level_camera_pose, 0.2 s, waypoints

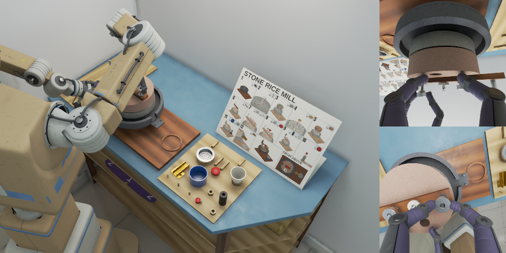R -187 994 1030, 4 100 2, 48 0 -88, 22, tips 0 -20 145, 0 19 146. L -297 1029 1034, 70 58 42, -52 0 86, 50, tips 0 34 146, 0 -33 146. Base. Camera 1229, 0 77 64, 100 0 0
R453748507504600502548500412022t500500500i500500500 L426757509570558542448500586050t500500500i500500500 B500500500

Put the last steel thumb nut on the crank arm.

R453751508503600502548500412007t500515494i500478490 L426757508569559542448500586049i500500501
